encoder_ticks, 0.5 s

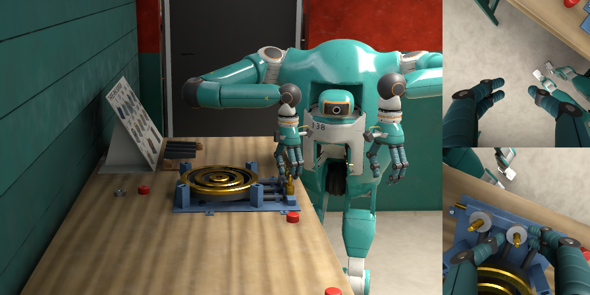R joints 74 51 -65 128 80 -93 46, 325 -107 71, 1 1 -100, 71 70 1, 38, tips 0 -28 145, 12 27 146, -12 27 146. L joints 91 60 -75 102 -84 86 -72, 461 179 137, 0 0 -100, -67 -74 0, 38, tips 0 28 145, 12 -27 147, -12 -27 146. Torso joints 482. Base. Camera 1945 223 628, -91 -30 -28, -32 95 0
2890,2624,1306,3502,2957,989,2572,38,0,-28,145,12,27,146,-12,27,146,3084,2736,1193,3209,1090,3027,1232,38,0,28,145,12,-27,147,-12,-27,146,482,0,0,2048

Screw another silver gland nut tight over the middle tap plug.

2921,2634,1271,3498,2971,1017,1865,39,0,-28,145,12,28,146,-12,27,146,3084,2737,1194,3209,1090,3027,1232,38,0,28,145,12,-27,146,-12,-27,146,482,0,0,2048
